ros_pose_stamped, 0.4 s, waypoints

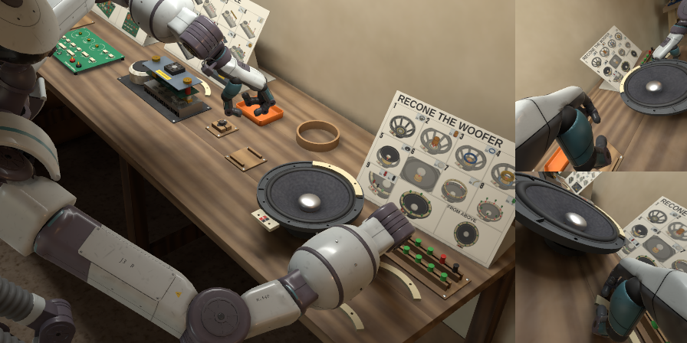R 867 -246 0, -1 0 -100, 46 89 0, 9, tips 24 37 134, 26 78 135, 9 54 92. L 679 162 208, 0 0 -100, -99 12 0, 15, tips 24 -33 133, 26 -84 135, 8 -54 93. Base. Camera 215 -1285 1172, 26 75 -60, 95 -30 3
right_pose: {position: {x: 0.8673, y: -0.2455, z: -0.0002}, orientation: {x: -0.236, y: -0.972, z: 0.001, w: 0.003}}
right_gripper: {position: 0.0087}
right_thumb: {thumb_x: 0.0240, thumb_y: 0.0373, thumb_z: 0.1337}
right_index: {index_x: 0.0261, index_y: 0.0783, index_z: 0.1353}
right_middle: {middle_x: 0.0087, middle_y: 0.0545, middle_z: 0.0925}
left_pose: {position: {x: 0.6791, y: 0.1615, z: 0.2078}, orientation: {x: -0.662, y: 0.750, z: 0.001, w: 0.001}}
left_gripper: {position: 0.0155}
left_thumb: {thumb_x: 0.0241, thumb_y: -0.0331, thumb_z: 0.1331}
left_index: {index_x: 0.0258, index_y: -0.0836, index_z: 0.1355}
left_middle: {middle_x: 0.0083, middle_y: -0.0544, middle_z: 0.0926}
base: {forward: 0.0000, left: 0.0000, turn_left: 0.000}

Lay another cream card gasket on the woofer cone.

right_gripper: {position: 0.0012}
right_thumb: {thumb_x: 0.0240, thumb_y: 0.0401, thumb_z: 0.1331}
right_index: {index_x: 0.0273, index_y: 0.0718, index_z: 0.1353}
right_middle: {middle_x: 0.0087, middle_y: 0.0545, middle_z: 0.0923}
left_gripper: {position: 0.0156}
left_thumb: {thumb_x: 0.0240, thumb_y: -0.0331, thumb_z: 0.1330}
left_index: {index_x: 0.0258, index_y: -0.0837, index_z: 0.1355}
left_middle: {middle_x: 0.0083, middle_y: -0.0545, middle_z: 0.0929}
base: {forward: 0.0001, left: -0.0001, turn_left: 0.000}
